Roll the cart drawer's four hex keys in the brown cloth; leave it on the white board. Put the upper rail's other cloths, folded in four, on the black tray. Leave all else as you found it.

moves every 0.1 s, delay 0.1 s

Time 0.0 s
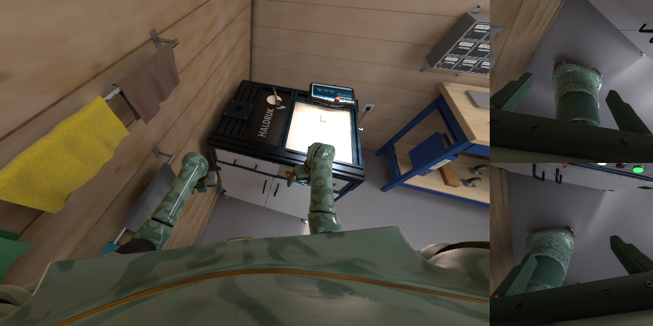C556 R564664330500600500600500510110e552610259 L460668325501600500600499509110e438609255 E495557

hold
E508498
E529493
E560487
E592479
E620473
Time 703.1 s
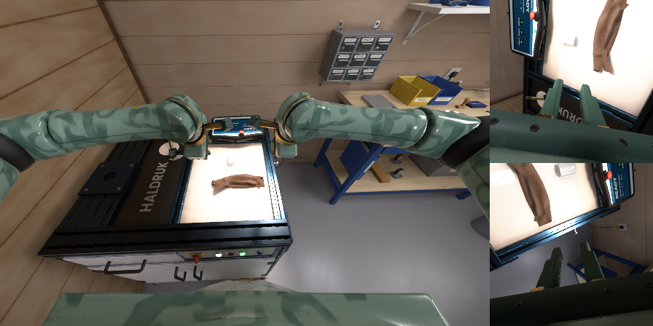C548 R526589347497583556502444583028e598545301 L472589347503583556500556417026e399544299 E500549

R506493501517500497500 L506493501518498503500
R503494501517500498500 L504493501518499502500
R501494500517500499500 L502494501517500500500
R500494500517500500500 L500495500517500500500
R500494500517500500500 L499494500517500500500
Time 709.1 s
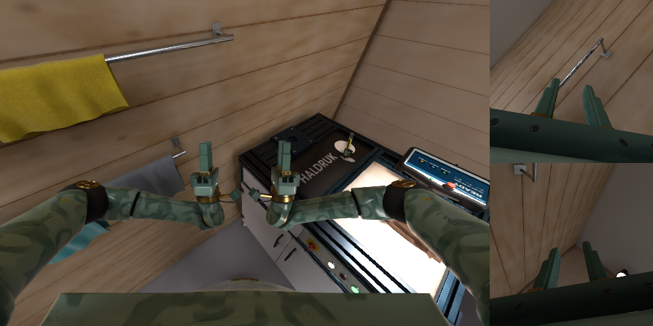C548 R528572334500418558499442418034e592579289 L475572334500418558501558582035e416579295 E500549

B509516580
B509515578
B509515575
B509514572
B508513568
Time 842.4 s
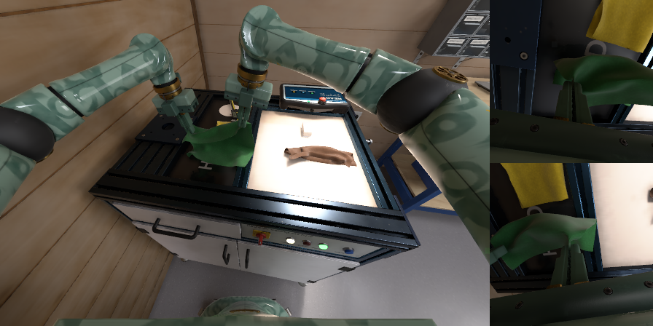C548 R499573354483599504597517483002e565530307 L457585361517598498597483483002e408540301 E500549

R501507507 L501507507
hold
L500499499
hold
hold
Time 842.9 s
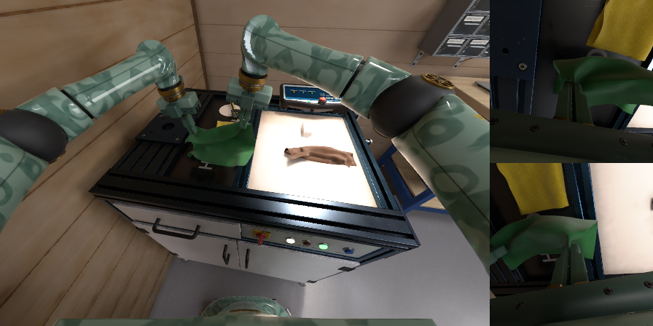C548 R500576356483598504597517483002e564532307 L458587364517598499597483483002e411542302 E500549

R500504497 L500502500500501500500
R499508494 L500504499
R498509492 L500506499
R498509492500501500500 L499506500500501500500
R499510493 L499506500
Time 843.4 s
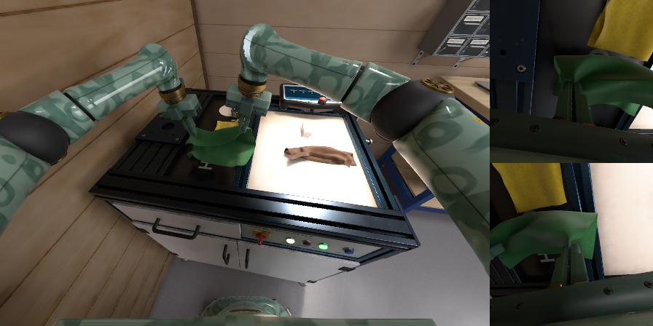C548 R499579354483598505597517483002e565534307 L457589364517598499597483482002e411543302 E500549

R499510493500501500500 L500505499
R498510491 L500506498500501500500
R498510489500501500500 L499506498500502500500
R497510489500502500500 L499506498
R497510489499502499500 L499506498500501501500
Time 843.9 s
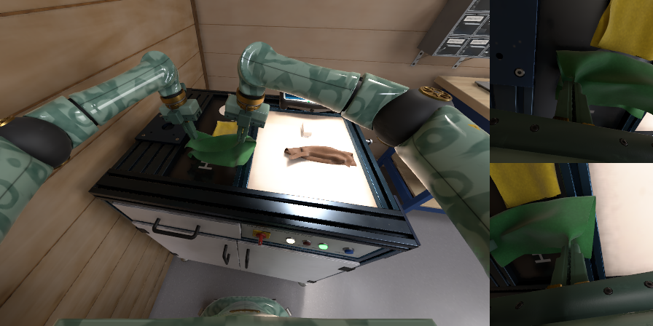C548 R498585349484599505597517481002e567537307 L457593363517599498596483480002e411545302 E500549

R498510489 L499507498500502501500
R498510489500501500500 L499507498500502501500
R498509491500502500500 L499506498
R498509493 L500504498
R498510494 L499504498501500501500
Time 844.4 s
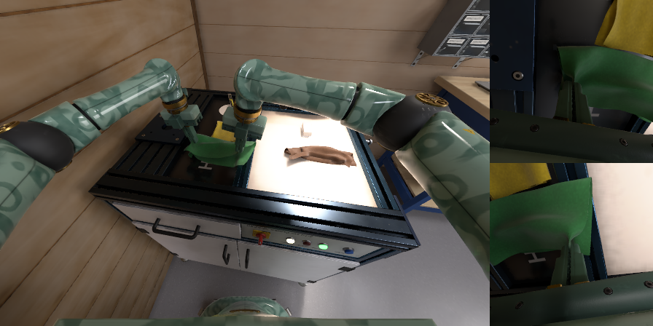C548 R497591344485599505596516478002e569539307 L456597363515599498596484478002e411547301 E500549

R499510495500500499500 L499505498501501501500
R499509495 L500505498
R498508494500501500500 L500504498
R499509494500501500500 L499504498
R499509494 L499504498500501501500
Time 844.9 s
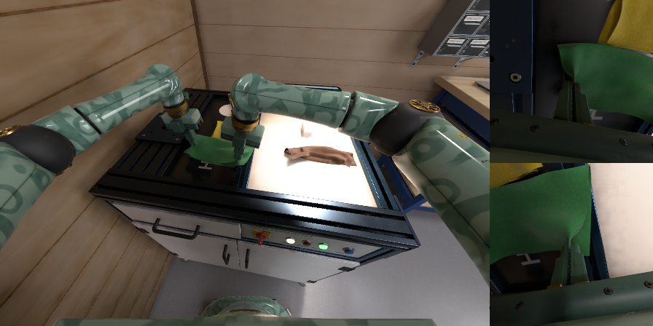C548 R496596342486599505596515477002e569542307 L456600362515599498596485477002e410549301 E500549

R499505496 L500503499
hold
hold
hold
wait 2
R500501500499500498500 L500500499501500502500
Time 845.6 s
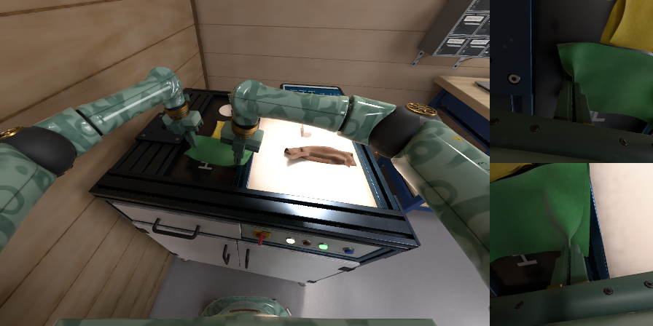C548 R496599340486599505596514477002e569543307 L456601362514599498596486476002e410549301 E500549

R500502500499500496500 L501502499501500504500
R500503499499501495500 L501503499501500504500
R501503499499501496510 L501502500501500504510
R502501499499500497507 L499501500501500503508
R504500499500500497506 L497500500500500502510
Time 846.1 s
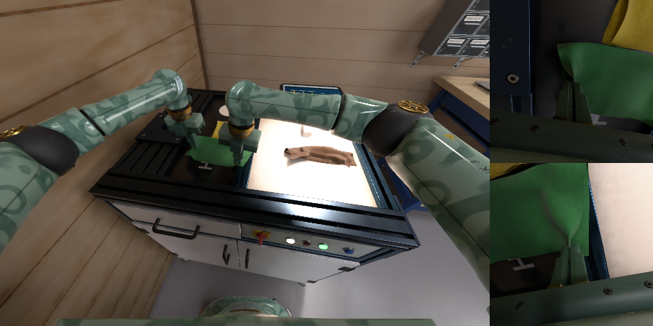C548 R496600340493600503597508476011e565542307 L456602362508600500597493476007e412549301 E500549

R504500498500500497500 L496500500
R504499498500500498514 L496500500501500501512
R504499498499500498500 L496500500
R505499498499500498508 L496499501500500501509
R505500499500500498500 L496499501
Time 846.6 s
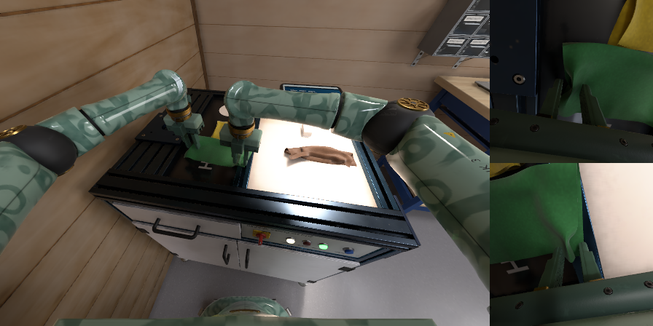C548 R498600340497600502597503476024e565541307 L454602362505600501597495476027e411549301 E500549

R504500499500500498500 L496500500500500501500
R502499499 L497500500
R501499499
hold
hold
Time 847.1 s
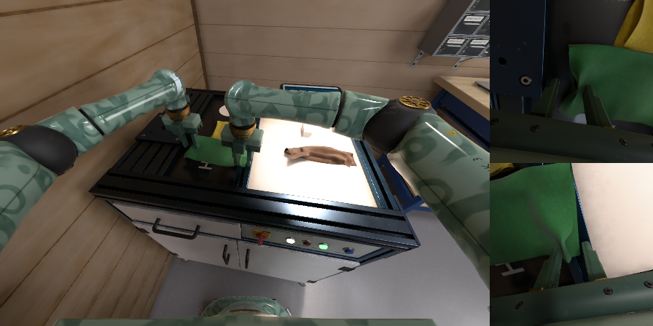C548 R500600340500600502597501476032e565540307 L453602363504600500597496476036e411549301 E500549

hold
R500491499501500501500 L503499499501501500503
R501483499503500503500 L506499499501502500504
R502480498503500504500 L507499498500502501500
R502481498503499503500 L507500498
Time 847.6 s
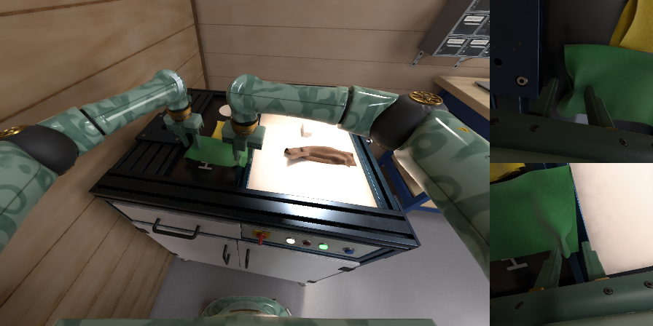C548 R500596339498600504597503476032e567538307 L454602362504600501597497474040e412549301 E500549

R505487498502493499500 L504500499500501500500
R509493497501486495500
R512494497500484493500 L499500500
R512494497500484492500 L500501499
R512495497501484492500
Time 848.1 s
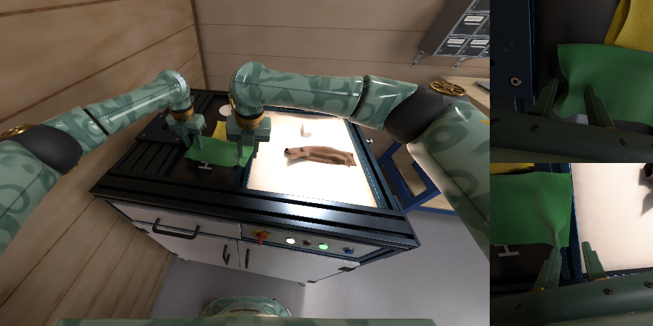C548 R504590338502600507600499496032e571535307 L456603362503600501596497473040e413549302 E500549

R512495497501484492500
R512495497501483492500 L500500500
R512495497500483493500e503500499 L500501500
R512495497500484493500 Le502504499
R512495497501484492500
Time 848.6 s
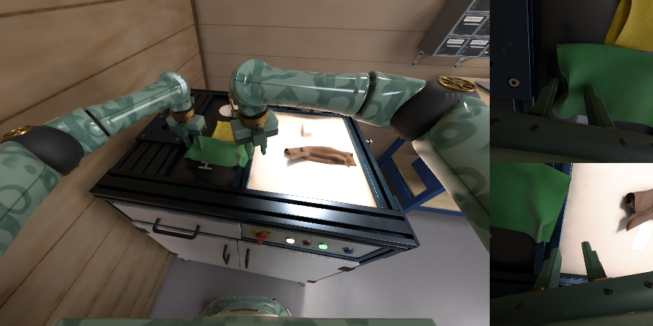C548 R511588337513599510595485528032e572533307 L456604362503600501596497473040e413550302 E500549

R512495498501484492500 L500501499
R511494498501484492500
R511494497501484492500
R512494497501484493500 L500500500
R513495499503485494500
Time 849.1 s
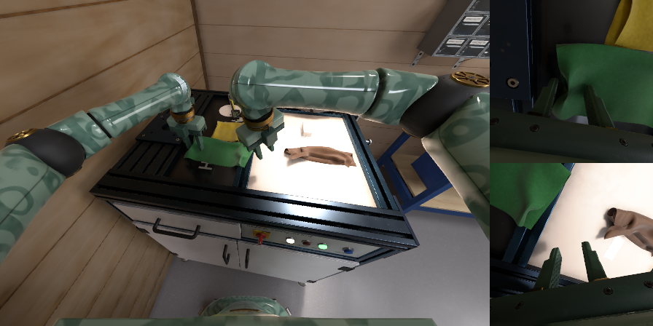C548 R517585336523596518578471555032e574531306 L456604362503600501596497473040e413551302 E500549

R514496500505485496497 L500501499
R513497499506485496497e517508497
R513497500507486496500
R513497500507486497500 L500500500
R514496500506485497500
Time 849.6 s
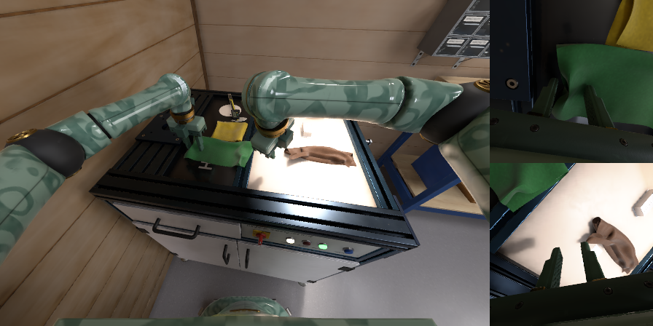C548 R525583336523591535557459571029e582533304 L456605362503600501596497473040e413551301 E500549

R514496500506485496500
R513497500507485496500 L500500499
R513497499507485496500 L500501499
R513497499506486496500
R513496500506486497500e520516489 L500500500
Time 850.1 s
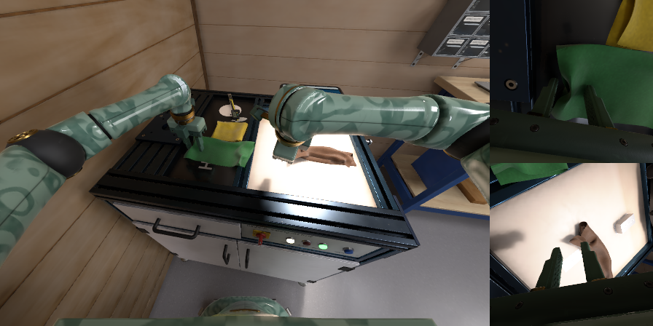C548 R532581336516584551532446578029e594538300 L456605362503600501596497473040e413552301 E500549

R512496499507485497500 L500500500
R512496499507485497500 L500501500
R511496500506486497500
R507498500504492498500 L500501499
hold
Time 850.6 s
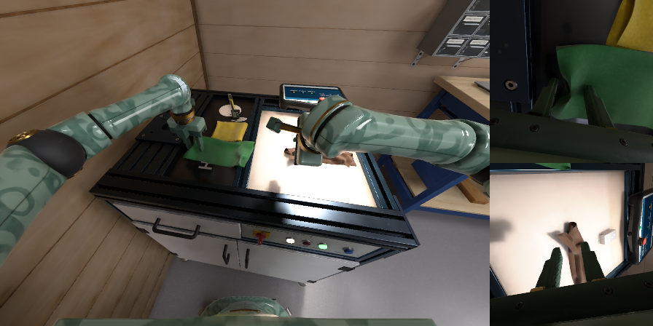C548 R538579336506577563507436577029e606546293 L456605362503600501596497473040e413552302 E500549

hold
R500500499500500499500
hold
R500499500500500500500
hold
L500501500500500500496
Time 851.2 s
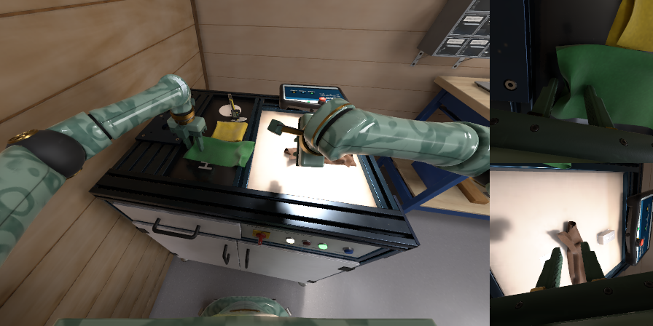C548 R539579336506577564506436576029e607547292 L456605362503600501596497473040e413552302 E500549

L501501499
L502501499500500500496
L502501499
L502501499500500501496
L503501499
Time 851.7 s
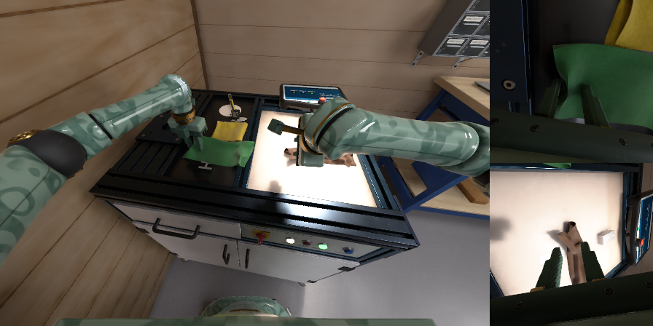C548 R539579336506577564506436576029e607547292 L456605362504600501596497473032e413552302 E500549

L503501499500500500497
hold
L502501499500500500497
hold
L502501498500500499497
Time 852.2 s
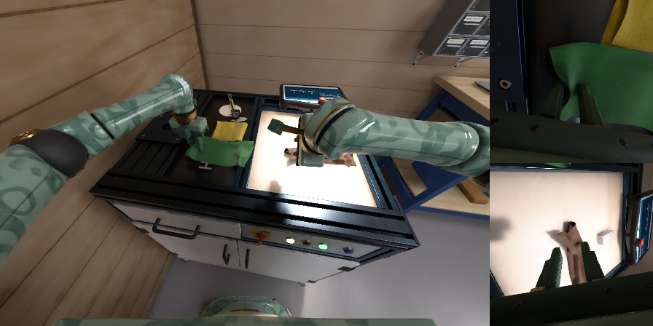C548 R539579336506577564506436576029e607547292 L457605362503600501596497473022e414552302 E500549

L502501498
L502501499500500500496
L503501499
hold
L501501499
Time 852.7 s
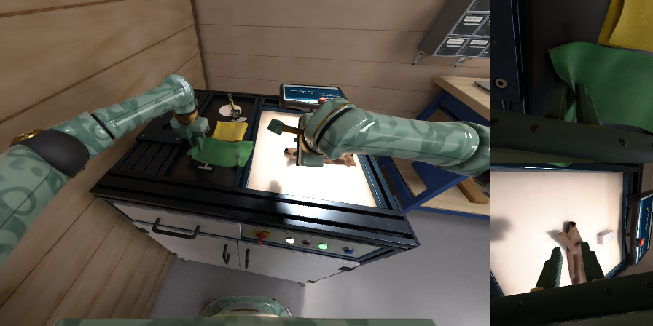C548 R539579336506577564506436576029e607547292 L458605362504600501596496473015e414552302 E500549

L501501499500500499500
hold
hold
hold
L501501499500500500497
L502501499500500500492
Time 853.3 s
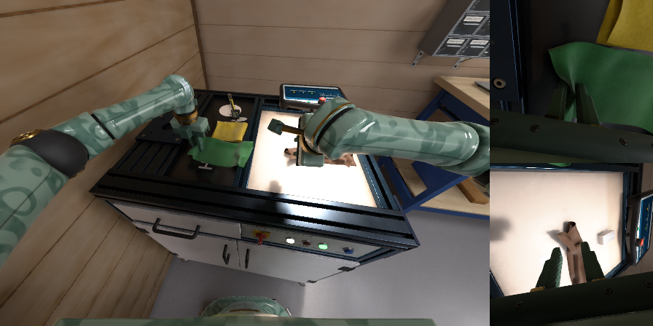C548 R539579336506577564506436576029e607547292 L459605362505600501596496473015e414552302 E500549

L503501499500500500497
L503501499500500500497
L502501498500500500497
L502501498
L502501499
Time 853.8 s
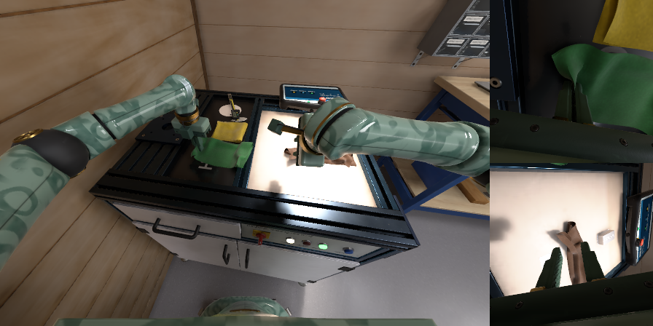C548 R539579336506577564506436576029e607547292 L460605361505600501596496473002e415552302 E500549

L502501499
L502501499
hold
hold
hold
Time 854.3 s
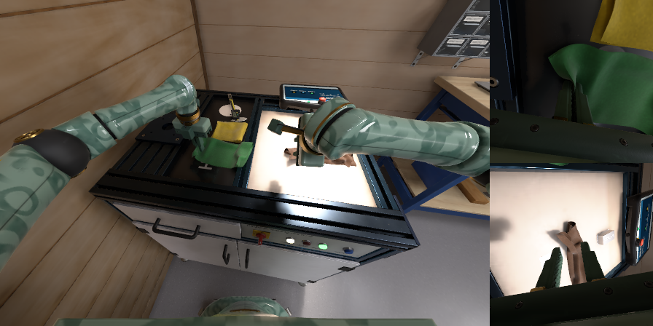C548 R539579336506577564506436576029e607547292 L461605361504600501596496473003e415552302 E500549

L500497499
L500492499
L499490500
L499490500
L499489500
L499489500500500501500
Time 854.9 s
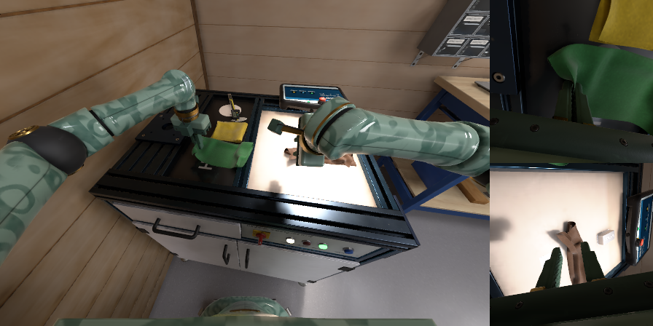C548 R539579336506577564506436576029e607547292 L460602361504600501596496473003e414550302 E500549

L499490500
L500490499
hold
L499498500
hold
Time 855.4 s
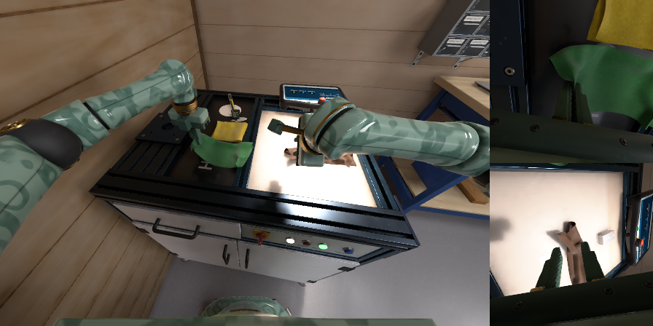C548 R539579336506577564506436576029e607547292 L460597361504600501596497473003e414547303 E500549

hold
L500499499
L499498499
L495495500500500499500
L492491500500499499500
L490488500500498499500
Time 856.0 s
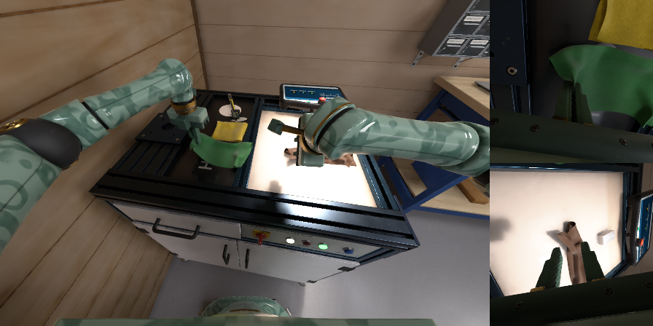C548 R539579336506577564506436576029e607547292 L459596361504600501596496473003e413547302 E500549

L490488500499498498500
L490488500
L490488500500499499500
L489490500500498499500
L487492501
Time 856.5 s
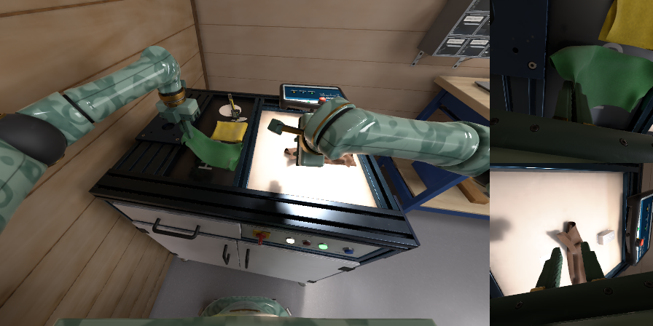C548 R539579336506577564506436576029e607547292 L453589361507600500597494476003e410543301 E500549

L487492501500499499500
L487492501
L487492501500499500500
L487493501500498500500
L487493501
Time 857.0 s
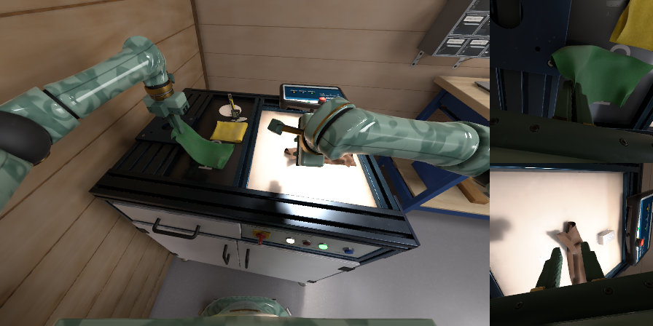C548 R539579336506577564506436576029e607547292 L446585362508600500597492478003e406541300 E500549

L487492501500499500500
L488492500500499500500
L489493500500498499500
L493495501
L497498500
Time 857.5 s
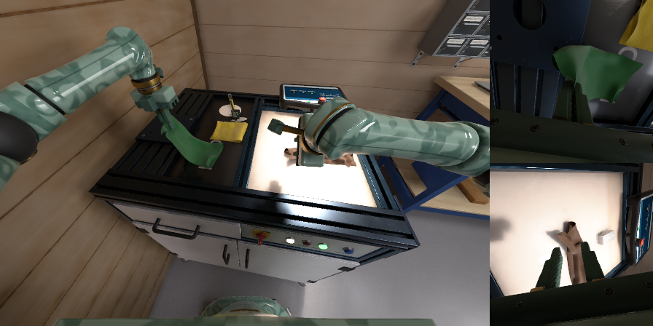C548 R539579336506577564506436576029e607547292 L439581363509600500598491481003e403539298 E500549

hold
hold
hold
L502496499500500503500
L505493498501500506500
L509496496502500509500
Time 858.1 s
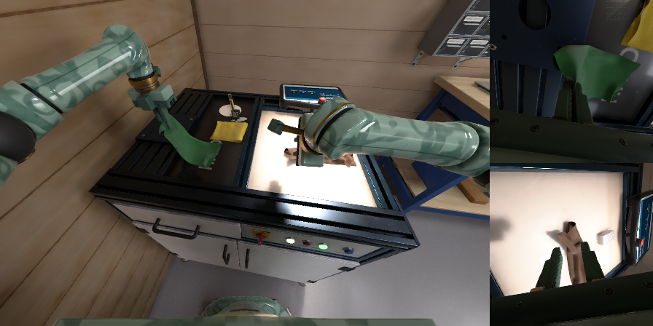C548 R539579336506577564506436576029e607547292 L439581363507600500598493481003e404538298 E500549

L512500495502500510500
L514501495501500510500
L514501495501500509500
L514504496502500509500
L512506496502499509500
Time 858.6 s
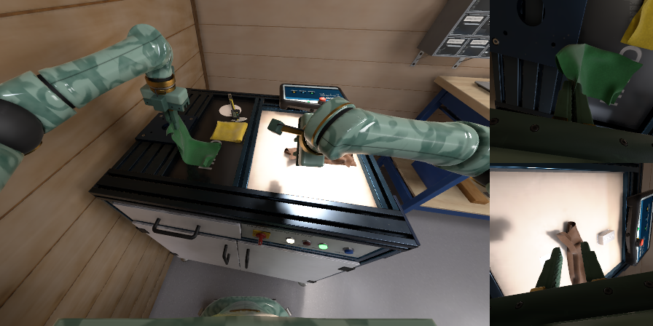C548 R539579336506577564506436576029e607547292 L445580361490599503598511482003e408535301 E500549

L512507496501499508500
L512507496501499508500
L512506496502500508500
L511506496502500508500
L509508496501499507500
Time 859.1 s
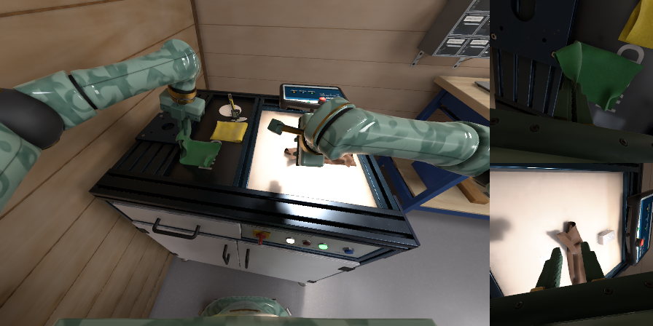C548 R539579336506577564506436576029e607547292 L452584359474596506595527483003e416535304 E500549

L508510497501500507500
L508510497501500507500
L507510497501500506500
L507509498501500506500
L506509498501500506500
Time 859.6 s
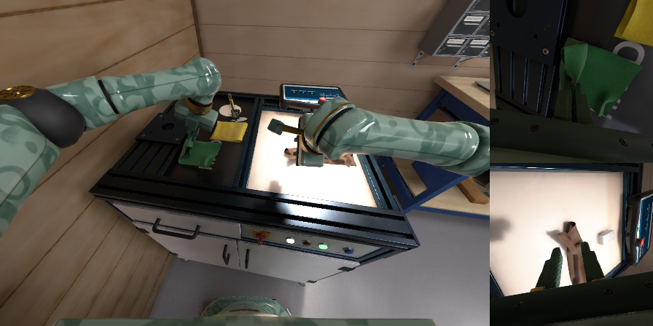C548 R539579336506577564506436576029e607547292 L456589357462592508591539485003e423536306 E500549

L505505498501500504500
L502501499
hold
hold
hold
